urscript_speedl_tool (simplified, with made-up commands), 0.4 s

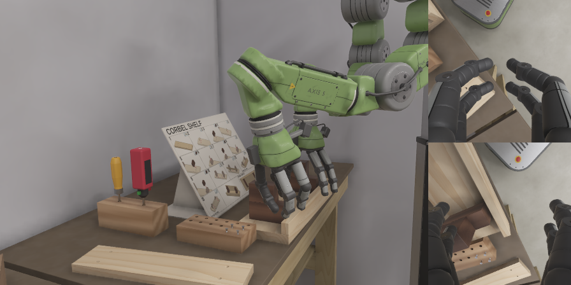R 221 288 991, 0 100 1, 63 1 -78, 126, tips 19 -74 146, 18 74 147, -18 74 147, -18 -73 147. L 128 252 724, 24 97 11, 44 0 -90, 17, tips 19 16 147, 18 -17 147, -18 -16 146, -18 17 146. Base. Camera 420, -1 17 98, 100 4 0

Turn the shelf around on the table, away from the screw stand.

right: speedl(in_tool([0.001, -0.001, 0.000, 0.00, 0.00, 0.00]), a=5)
right: rq_move(0)
right: set_thumb([0.000, 0.000, 0.000])
right: set_index([0.000, 0.000, 0.000])
right: set_middle([0.000, 0.000, 0.000])
right: set_ring([0.000, 0.000, 0.000])
left: speedl(in_tool([0.001, -0.001, 0.000, 0.00, 0.00, 0.00]), a=5)
left: rq_move(222)
left: set_thumb([0.000, 0.000, 0.000])
left: set_index([0.000, 0.000, 0.000])
left: set_middle([0.000, 0.000, 0.000])
left: set_ring([0.000, 0.000, 0.000])
set_base([-0.001, 0.028, -0.053])
